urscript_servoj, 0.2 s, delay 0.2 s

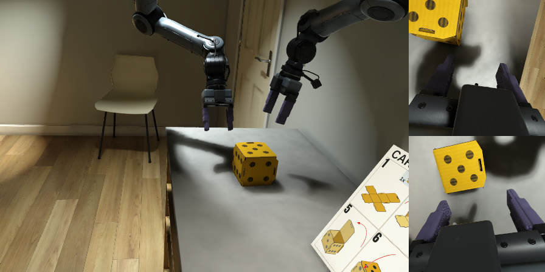R joints 65 29 -99 98 -72 -9 -1, 339 -101 206, -24 10 -97, 38 92 0, 94. L joints 21 35 -70 103 -56 -26 15, 218 22 139, -20 -49 -85, -93 38 0, 70. Torso joints 767. Base. Camera -454 -817 551, 55 74 -39, 82 -57 7
servoj([1.1327, 0.5061, -1.7240, 1.7083, -1.2580, -0.1648, -0.0155]) # right
rq_move(0) # right
servoj([0.3668, 0.6125, -1.2139, 1.8016, -0.9758, -0.4543, 0.2565]) # left
rq_move(66) # left
set_torso([0.767])
set_base([0.000, 0.000, 0.0000])

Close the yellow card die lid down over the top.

halt
